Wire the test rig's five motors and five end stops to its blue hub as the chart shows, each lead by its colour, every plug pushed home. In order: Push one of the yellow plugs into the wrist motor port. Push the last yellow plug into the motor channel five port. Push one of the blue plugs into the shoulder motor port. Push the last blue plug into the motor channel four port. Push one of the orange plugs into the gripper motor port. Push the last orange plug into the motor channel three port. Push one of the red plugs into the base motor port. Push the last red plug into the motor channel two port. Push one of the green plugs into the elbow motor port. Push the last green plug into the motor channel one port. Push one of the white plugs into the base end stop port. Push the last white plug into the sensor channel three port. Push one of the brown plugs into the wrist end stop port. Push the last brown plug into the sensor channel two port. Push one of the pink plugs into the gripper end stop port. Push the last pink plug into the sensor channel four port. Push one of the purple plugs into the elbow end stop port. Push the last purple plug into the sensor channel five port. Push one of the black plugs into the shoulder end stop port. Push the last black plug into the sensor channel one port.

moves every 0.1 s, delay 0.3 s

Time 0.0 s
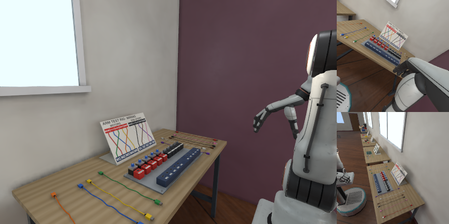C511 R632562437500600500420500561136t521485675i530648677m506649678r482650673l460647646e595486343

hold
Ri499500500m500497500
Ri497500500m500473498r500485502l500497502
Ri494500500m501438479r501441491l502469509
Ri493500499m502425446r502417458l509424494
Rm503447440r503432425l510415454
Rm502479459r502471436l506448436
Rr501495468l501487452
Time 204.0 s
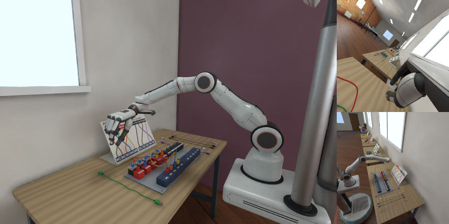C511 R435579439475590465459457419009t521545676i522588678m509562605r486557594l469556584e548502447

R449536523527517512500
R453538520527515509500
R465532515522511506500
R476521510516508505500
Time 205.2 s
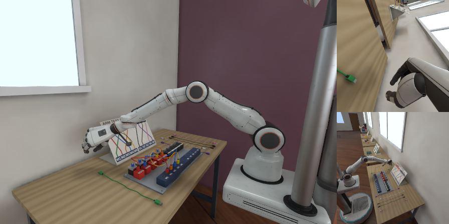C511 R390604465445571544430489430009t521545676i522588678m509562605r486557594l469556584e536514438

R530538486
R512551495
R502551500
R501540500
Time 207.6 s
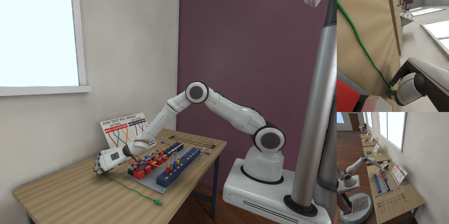C511 R408632455442570542434490426001t517550676i522583679m509562604r486557592l470556583e535514437

Rm500500496r500501496l500501497
Rt505518495i503481493m500500496r500501496l500501497
R503499501t506522493i504477491m500500496r500501496l500501497
R503492501i504476491m500500496r499501497l500501497
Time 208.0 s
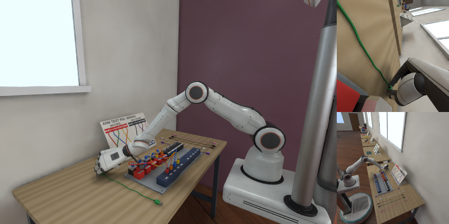C511 R408632455442570542434490426000t517552676i522583678m509562598r486557587l470557578e535514437

R502474501m500501496r499501497
R501453500t505520493i504478492r499502498
R501436499t504523492i504476491m500501498
R502426499
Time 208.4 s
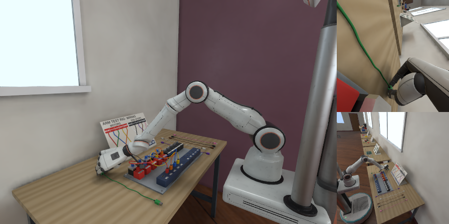C511 R408632455442570542434490426000t518552676i522582678m509562593r486558582l470559574e536513437

R506421497r500502499
R511421493
R517424485
R523432478
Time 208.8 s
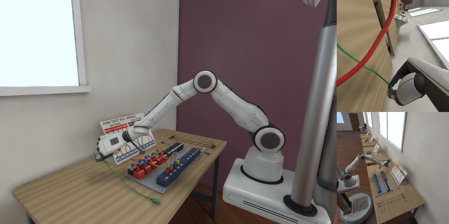C511 R408607455442570542434489426000t518552676i522582678m509564589r486560580l469559573e545500434

R530438470
R536443464
R543451459
R550460457
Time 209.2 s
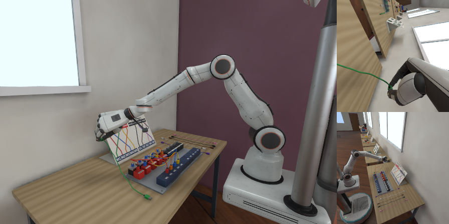C511 R414575449442570542434489426000t517552676i522582678m509564589r486561579l469559572e562485428

R554466460
R553470466
R548477476
R544481485
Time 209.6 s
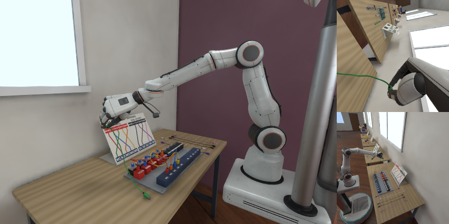C511 R428556433442570542434489426000t517552676i522582678m509564589r486561579l469559572e585474420

R538483494
R532484501
R524484507
R516482511
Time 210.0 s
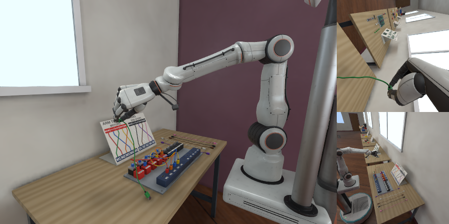C511 R449544419441569542434489426000t517552676i522582678m509564589r486561579l469559572e608471417

R509479513495502500500
R503475515488504502500
R495477515483505503500t504521493i504477491
R488481514480505503500t504519494i504479492
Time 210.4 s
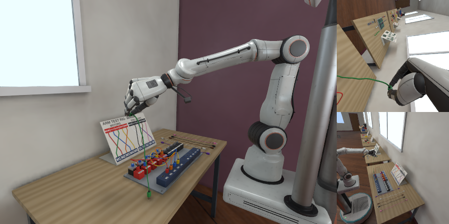C511 R461537418441569542434489426000t517552676i522582678m509564589r486561579l469559572e620472416

R482488513479505504500
R478492513478505505500t504521493i504477491
R476496512479505505500t504523492i503476490
R474499512479506505500
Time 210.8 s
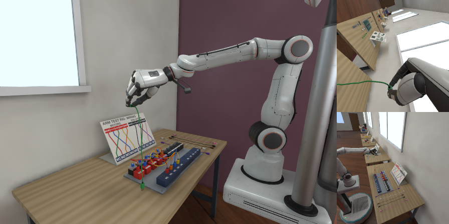C511 R460527424440575529431470435000t517552676i523582678m509564589r486561579l469559572e621472415

R473501512479506506500
R471502511479506508500
R471503510479507509500
R470504511479508509500
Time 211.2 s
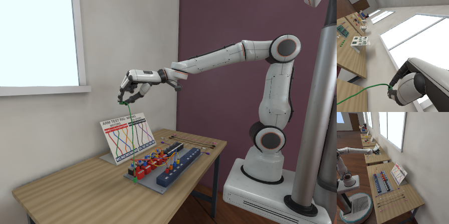C511 R451525428437576512429449451000t517552676i522582678m509564589r486561579l469559572e610471416

R469504511480509509500
R468504510482511510500
R467504508483512510500
R468505508483512510500
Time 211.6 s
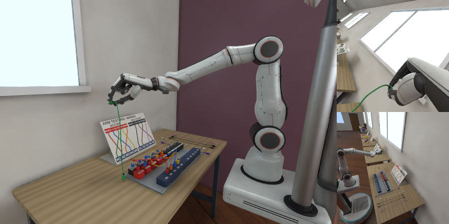C511 R438525432429570495433430477000t517552676i522582678m509564589r486561579l469559572e598472420

R467505507485514510500
R467504507486516509500
R466503506486517509500
R468504506486518508500
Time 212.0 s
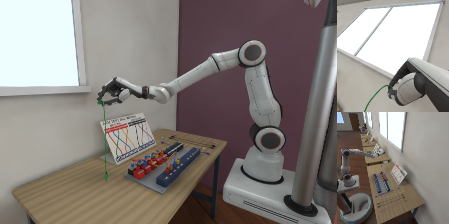C511 R423526437418557489443418507000t517552676i522582678m509564589r486561579l469559572e584475423

R470505505487518507500
R471504504487519506500
R473504504485521505500
R475504504484521504500
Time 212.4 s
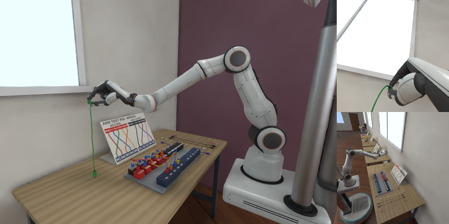C511 R406527442410543500461417540000t516552676i522582678m509564589r486561579l469559572e569481422

R478505504484520502500
R482505503484519501500
R488504502484516500500
R493503501485513500500
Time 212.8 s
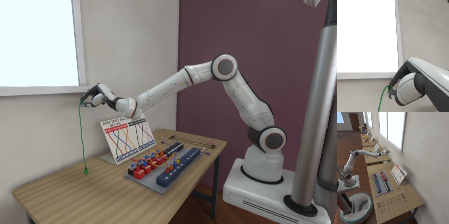C511 R395529446408537515480425563000t516552676i522582678m509564589r486561579l469559572e554490417

R496502500489509500500
R498502499494505500500
R503503500
R508507501t506519494i504480492
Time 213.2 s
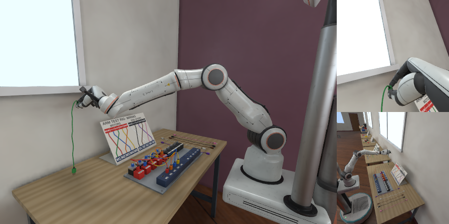C511 R388532449414542529502445584000t516552676i522582678m509564589r486561579l469559572e545499412

R515515504500500500500t505512497i502487496l500500499
R522523506499501500500t505510498i502489497
R529529508497503500500
R535532510495505499500t504513496i502486495
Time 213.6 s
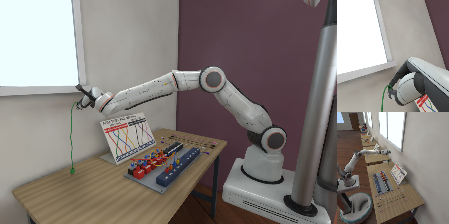C511 R388534449415543530505450586000t516551676i523582678m509564589r486561579l469559572e543500412

R542529512493507499500t503516495i502484494l501500500
R548523513491509499500t504518494i503482493
R555521515489511499500t504521493i503480492
R559521517487513498500t505523492i504478491
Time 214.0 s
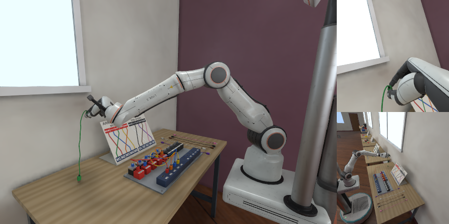C511 R400547452416544532509453588001t518550677i523582678m509564589r486561579l469559572e548495412

R564528519485516498500t505524492i504477491
R566535519483517498500
R567544520483518497500
R563547520483518497500
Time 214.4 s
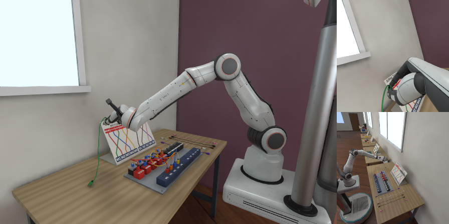C511 R423557458421549536522468592000t518551676i523581678m509564589r486561579l469559572e558487412

R556548517485516498500
R549547515486514498500
R541546513488512498500
R535545511490510498500
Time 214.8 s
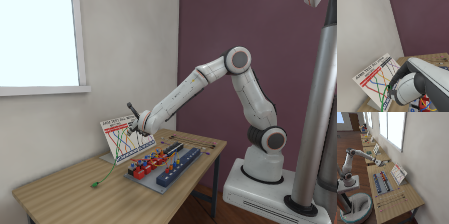C511 R452576465431559541544490589000t518551676i524581678m509564589r486561579l469559572e566482414

R528544509492508498500
R522541507494506498500
R516533505496504498500
R511522503498502499500
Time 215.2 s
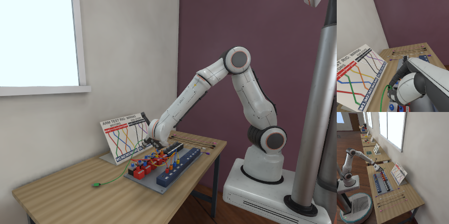C511 R471596469438567541559505581000t518551676i524581678m509564589r486561579l469559572e566482416

R507512502
R505505501t505517495i501484495
R503501501t505511497i500490497
hold
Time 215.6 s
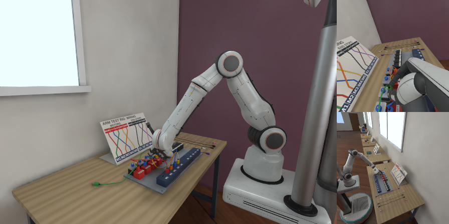C511 R478611471441570541564509576000t518551676i524581678m509564589r486561579l469559572e560486417

Rt504512497
Ri502488496
hold
hold
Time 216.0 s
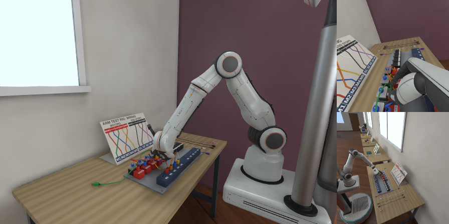C511 R479613472442570541564509576001t519551676i523582678m509564589r486561579l469559572e560486417

hold
R501502501499500500500
R500505502
R500505502
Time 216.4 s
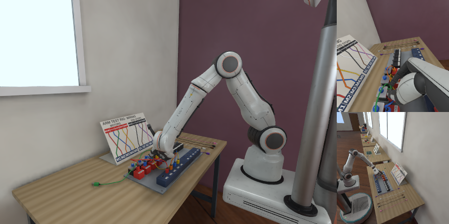C511 R479613472442570541564509576001t520550677i523582678m509564589r486561579l469559572e560486417

R501504501
R502504500500500501500
R501504500
R501504500
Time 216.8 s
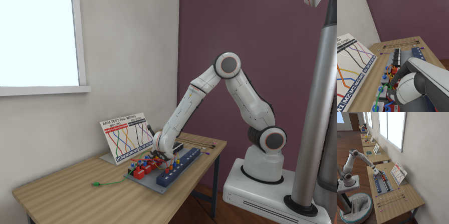C511 R479614472442571540564509576001t520550677i523582678m509564589r486561579l469559572e559487418

R501503500t503515496i502486496
R501503500t503517495i502484495
Rt503520494i502481493
Rt503522493i502479492
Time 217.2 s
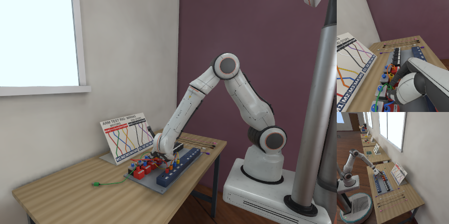C511 R479616472442571540564509576001t520550677i523582678m509564589r486561579l469559572e558487418

Rt503524492i503477491
R500503501t504529489i505472488
R500505501t505532488i506470487
R500506501i506469487
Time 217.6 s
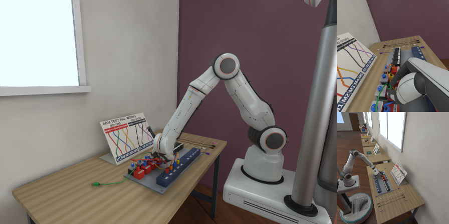C511 R479616472442571540564509576001t520551677i523582678m509564589r486561579l469559572e557487418

R500506500
hold
hold
hold
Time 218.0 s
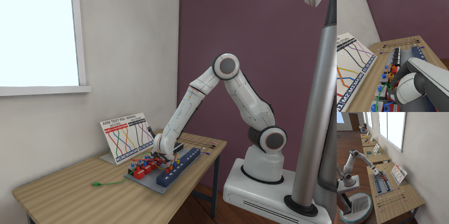C511 R479616472441570540564509576000t519551677i522581678m509564589r486561579l469559572e557488418

R499499501
R499493501
R500493501
Rt505526491i505475490m500501499
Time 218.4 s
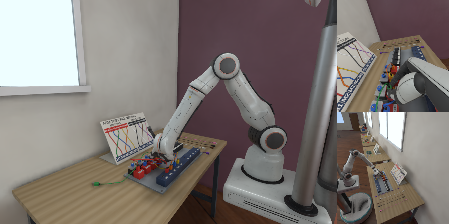C511 R479616472441570540564509576000t519551677i522581678m509564589r486561579l469559572e557488418

R502501501t504519494i503482494r499501499l500501499
R501505501t504516495i503485495l500501500
hold
R501501500
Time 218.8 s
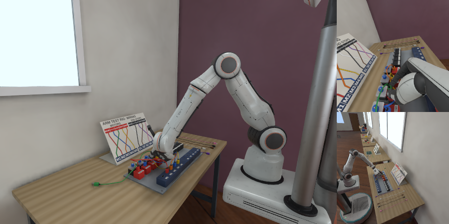C511 R479615472441570540564510576001t519551677i524582679m509564588r486561579l469559572e559487418

Rt503519494i502481493m500499501l501499501
Rt504522493i503478492
Rt505527491i504474490r500499500
R501497501t505530489i505471488
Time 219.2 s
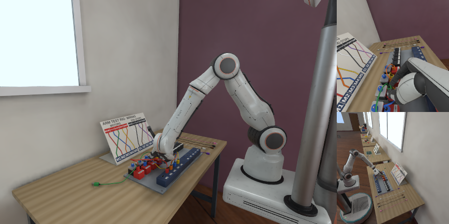C511 R479616472442571540564510576001t520551677i524582679m509565588r485562579l468560571e558487418

R501494501t505532487i504468486
R501495500
R501498499t507523492i493476490m500501499r500501499
R501503499t509517495i500482493l500501499
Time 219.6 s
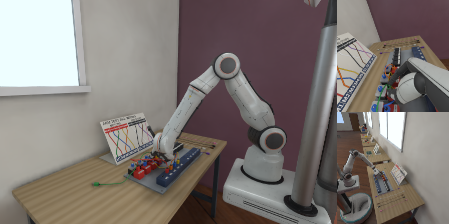C511 R479616472442571540564510576000t520552676i530581679m509564589r485561579l468559572e558487418

R501506500t509515496i503484495
Rl501500500
Rt506520494i503481493
Rt505523493i503477492m500499501
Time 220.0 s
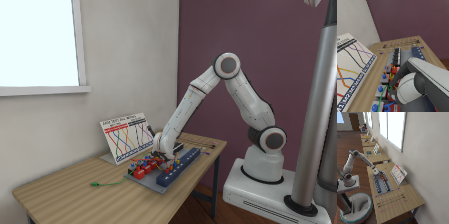C511 R479616472442570540564510576000t516551676i522582679m509565588r485562579l468560571e558487417

Rt506526491i504474490
Rt506530489i505470488
R500498500t506533487i505467486
R500495501
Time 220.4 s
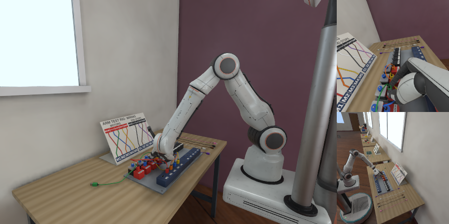C511 R479616472442571540564509576000t518551677i523582679m509564588r485562579l469560571e558487417

R500495503
R501498504t507526491i502474489m500501499
R501502503t507519495i500481493
R501504502t507516495i500484494
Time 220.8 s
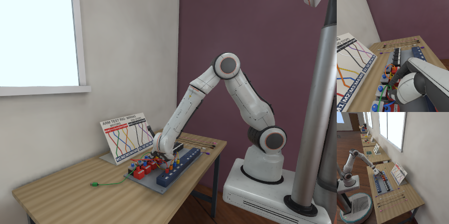C511 R479615472442571540564510576000t516552676i525581679m509564589r485562579l469560571e558487417

R501503501
Rt506521494i503481493m500500501
Rt506525492i503478492
Rt506528491i504475490
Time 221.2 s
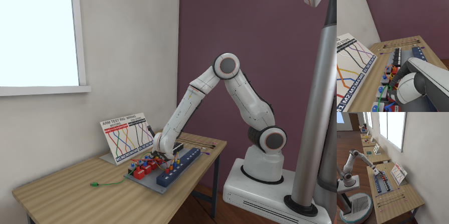C511 R479615473441570540564510576001t517550677i523581679m510565588r485562579l469560571e558487418

Rt507532489i505471488
R501499501t508535487i506468486
R501495500
R501495499
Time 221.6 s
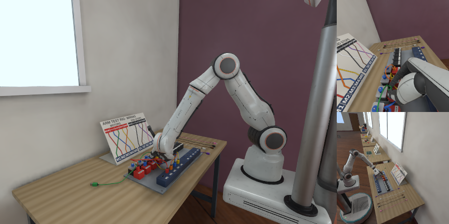C511 R479615473441570540564510576001t517550677i523581678m510565589r485562579l469560571e558487418

R502497498t507528491i504474490
R502502499t506520494i503482494m500500499
R501505500t506518495i503484495
R501504501
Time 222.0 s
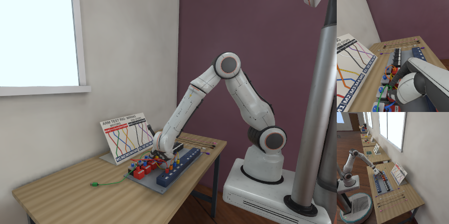C511 R479614472441570540564510576000t516551677i523581678m510565589r485562579l469560571e559487418

hold
Rt505520494i503481493m500500501
Rt505523493i503478492
Rt506527491i504473490r500500501
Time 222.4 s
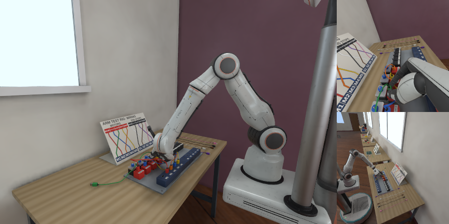C511 R479616472442570540564510576001t518551677i523582679m510565588r485562579l469560571e558487418

R500501500499500499500t506530489i504471488
R500503500498500497500t506533487i505468486
R500505501498500496500t507535486i506466485
R499506501497500496500
R499506501
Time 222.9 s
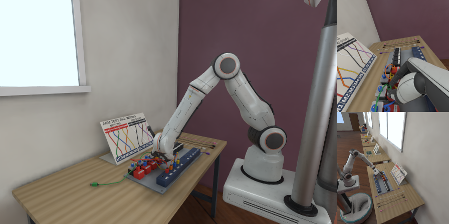C511 R479616472442571540564510576001t518551677i523581679m510565589r486562579l469560572e558487418

R501506501498500498500
R501508500
R500510501
R501511501
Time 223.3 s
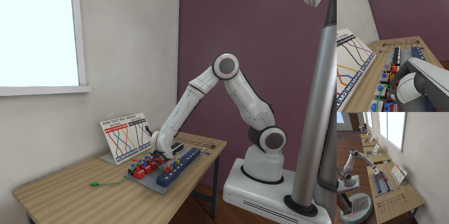C511 R478617472445575537564509576000t518551677i522581679m510565589r486562580l469560572e557488418

R501509501
R501509501
hold
R500509501
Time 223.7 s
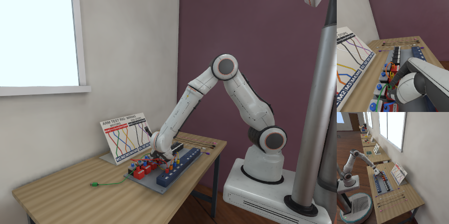C511 R479618472446576537564509576000t518551677i522581679m510565589r486562580l469560572e557488419

hold
Rt506534487i506467486
R500506501t505525491i504476490m499500503r500499502l501499502
R500502501t504508497i501493497m499498510r500498504l502497507
R500500501t503495499i499505499r500497512l501497511
R501498501t503494500i499507500m500498511r500497510l501498509
R501497501t503494500i499507500
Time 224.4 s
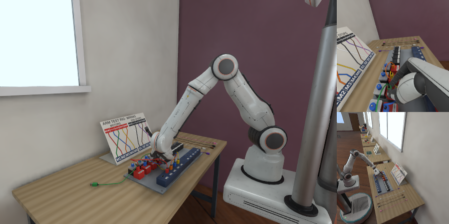C511 R479619472446576537564509576000t519551677i523581679m509565590r486561580l469559572e557488419

R502495500i499506500m500499505r500500503l500500502
R506486497t500499500m500500502r500500502
R510474494t500501500
R513463493
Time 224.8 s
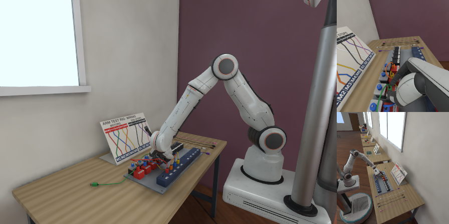C511 R478618472446576536564509576006t521546677i522586678m509562602r486558591l470556583e557488419

R512456493501499500500i500499500
R504453493504495499500
R493454493508488498500
R480466491515478498500i500499500
